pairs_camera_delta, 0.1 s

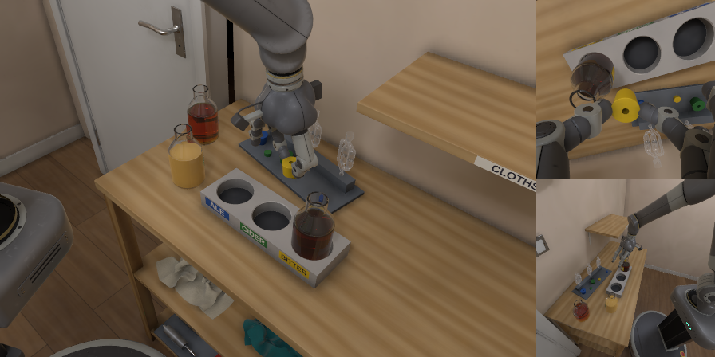R 44 -36 823, 9 69 72, -46 -62 64, 28, tips 0 -27 175, 30 95 176, 0 24 177, -30 96 175. Base. Camera 754, 3 -74 -67

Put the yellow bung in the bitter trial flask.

position x=+28 y=+15 z=-34 rotation rx=-0.6 ry=+4.6 rz=+4.6 grip=-15 thumb thumb_x=+0 thumb_y=+13 thumb_z=-4 index index_x=+0 index_y=+0 index_z=+0 middle middle_x=+0 middle_y=-20 middle_z=-7 ring ring_x=+0 ring_y=-2 ring_z=+1 | base forward=+0 left=+0 turn_left=+0.0
